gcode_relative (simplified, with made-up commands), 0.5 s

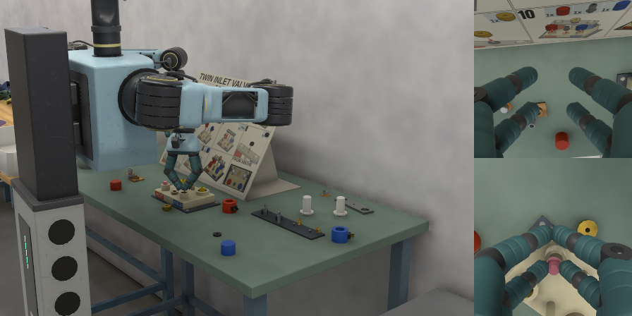R 247 42 843, -11 -15 -98, -77 63 -1, 0, tips 19 -7 131, 19 6 130, -19 13 131, -19 -11 131. L 362 321 908, 0 0 -100, 0 -100 0, 26, tips 19 21 131, 19 -21 131, -19 -21 131, -19 21 131. Base. Camera -436 -1393 1354, 49 83 -27, 86 -51 -1

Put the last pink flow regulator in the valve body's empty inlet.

T1 G91 G1 X-0.3 Y-0.7 Z-2.4
T2 G91 G1 X0.0 Y0.0 Z0.0 A0.0 B0.0 C0.0 S26.0
